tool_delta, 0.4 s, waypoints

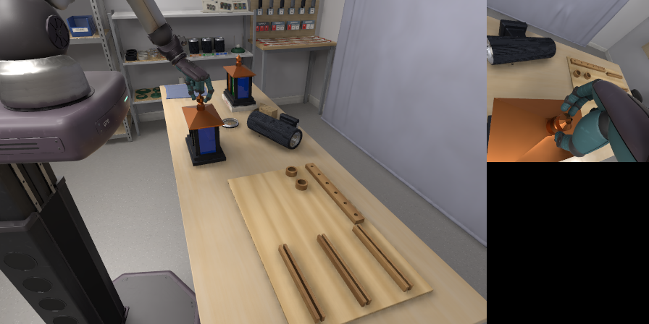R -154 352 926, 0 100 0, 97 0 -26, 33, tips 15 23 124, 24 70 125, 6 71 126, -10 41 61, -22 40 55. Base. Camera 578, 0 56 83, 100 -1 0

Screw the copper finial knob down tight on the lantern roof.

R500501500500501441499t500500500i500500500m500499500r500500503l501500503 B500500500
